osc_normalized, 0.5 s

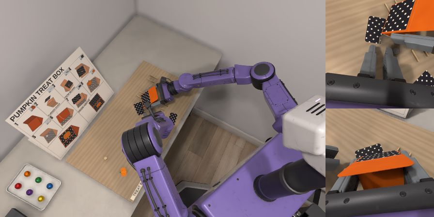R 626 -57 52, 40 73 -55, 90 -43 7, 77. L 554 3 57, 65 -15 -75, -23 -97 0, 18. Base. Camera 171 313 1074, 32 -34 -88, -61 -78 8

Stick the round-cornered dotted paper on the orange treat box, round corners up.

[0.000, 0.003, -0.001, 0.000, 0.000, 0.000, -0.51, 0.049, -0.006, -0.050, 0.006, -0.012, 0.000, 0.61, 0.000, 0.000, 0.000]
